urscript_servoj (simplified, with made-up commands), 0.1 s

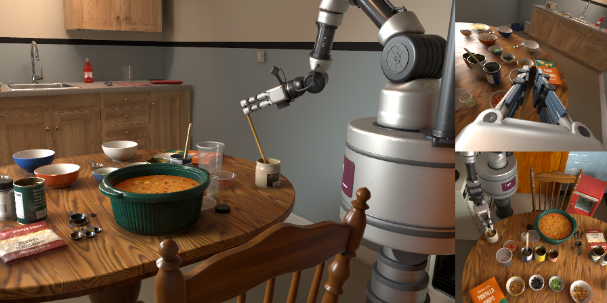R joints 57 45 121 135 56 11, 473 -398 282, 88 -27 -39, -29 -96 0, 15. Torso joints 152. Camera 292 1090 483, 16 -96 -24, -98 -17 2
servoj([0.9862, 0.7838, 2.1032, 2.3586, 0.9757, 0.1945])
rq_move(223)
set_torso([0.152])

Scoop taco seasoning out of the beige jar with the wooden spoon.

servoj([0.9732, 0.8134, 2.1701, 2.5181, 1.1032, 0.0964])
rq_move(255)
